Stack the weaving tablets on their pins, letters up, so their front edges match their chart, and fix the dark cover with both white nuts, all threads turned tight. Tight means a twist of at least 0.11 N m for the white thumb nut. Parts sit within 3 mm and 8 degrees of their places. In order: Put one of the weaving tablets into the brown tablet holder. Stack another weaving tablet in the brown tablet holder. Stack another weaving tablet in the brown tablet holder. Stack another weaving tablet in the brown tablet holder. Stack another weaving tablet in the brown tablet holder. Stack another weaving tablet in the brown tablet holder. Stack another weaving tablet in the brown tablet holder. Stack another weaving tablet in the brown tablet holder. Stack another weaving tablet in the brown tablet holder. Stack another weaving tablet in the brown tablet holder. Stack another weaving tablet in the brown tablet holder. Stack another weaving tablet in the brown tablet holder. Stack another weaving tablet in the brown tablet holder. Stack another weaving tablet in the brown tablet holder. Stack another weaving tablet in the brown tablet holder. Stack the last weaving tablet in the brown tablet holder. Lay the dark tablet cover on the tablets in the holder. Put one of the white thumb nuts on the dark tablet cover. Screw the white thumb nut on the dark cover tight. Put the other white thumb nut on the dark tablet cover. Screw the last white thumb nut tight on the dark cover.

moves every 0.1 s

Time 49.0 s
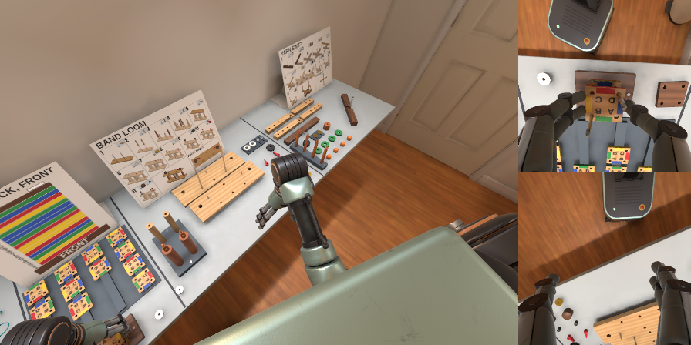C553 R520662328500600500407500463126t500425646i512574647m488574647e545630257 L405682248500600500428499430051t500534645i512467646m488467646e418614170

L501516499t500496500i500503500m500502500
L501509499t500499500i500501500m500501500
L501503499t500501500i500499500m500499500
Lt500502500i500498500m500498500
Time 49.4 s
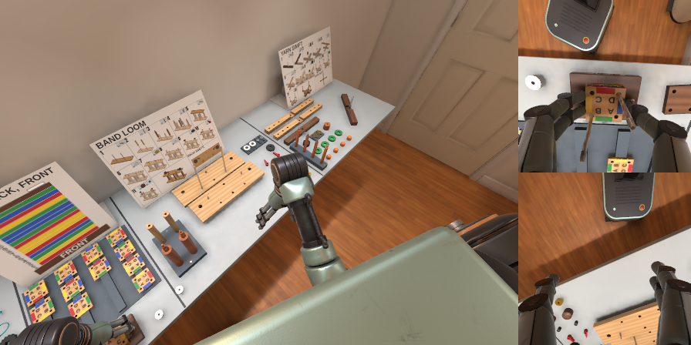C553 R520662328500600500407500463126t500425646i512574647m488574647e545630257 L405687248500600500428499430052t500535646i512466647m488466646e422616171

Lt500503500i500496500m500496500
Lt500504500i500495500m500495500
Lt500505500i500495500
Lm500497500
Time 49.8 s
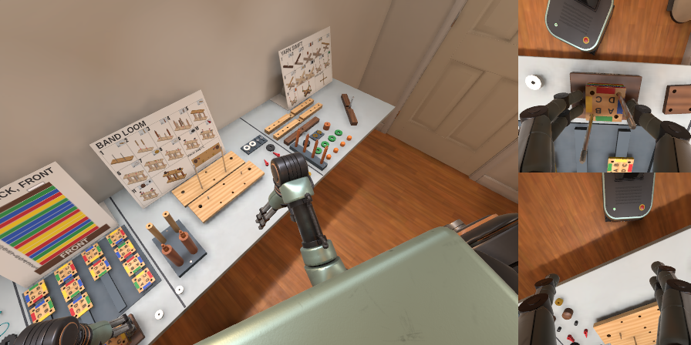C553 R520662328500600500407500463126t500425646i512574647m488574647e545630257 L405687248499600500428499430062t500540646i512461647m488461646e422616171

L500499500t500502500
L495494505
L487487512
L477485523
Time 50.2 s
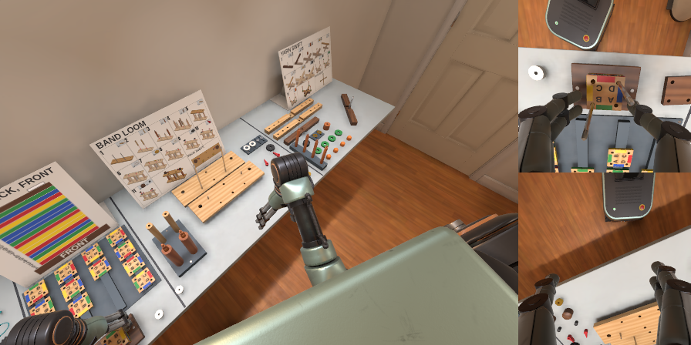C553 R520662328500600500407500463126t500425646i512574647m488574647e545630258 L401684251499600500428499430063t500541646i512460647m488460646e418616173

L468488531
L460493533
L455498529
L452502523
